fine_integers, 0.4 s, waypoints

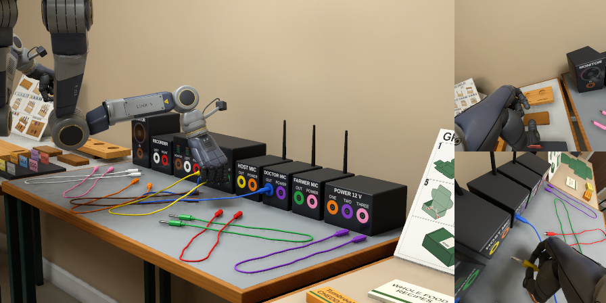R 450 -277 54, 22 29 -93, -1 -96 -30, 0, tips 17 35 106, 19 57 108, 7 45 63, -10 43 56, -22 42 51. L 356 420 213, 21 -13 -97, -92 -36 -15, 12, tips 17 -28 106, 17 -66 108, 6 -43 74, -10 -40 66, -21 -39 60. Base. Camera -678 -1670 504, 63 75 -20, 76 -64 0
45039,-27727,5388,-28260,538,-3071,42,1742,3515,10573,1863,5650,10789,679,4465,6264,-1006,4254,5593,-2196,4227,5096,35621,41995,21264,-25549,17720,-3912,1172,1742,-2805,10649,1746,-6633,10777,623,-4322,7418,-991,-4007,6605,-2149,-3921,5964,0,0,0

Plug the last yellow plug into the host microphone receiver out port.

47833,-27778,3748,-28317,912,-2803,0,2150,5889,8988,2406,3351,9060,679,4467,6255,-1018,4275,5579,-2142,4183,5123,35625,42007,21258,-25550,17721,-3908,1179,1746,-2786,10657,1740,-6645,10782,619,-4326,7489,-994,-4005,6539,-2106,-3872,5899,15,2,5
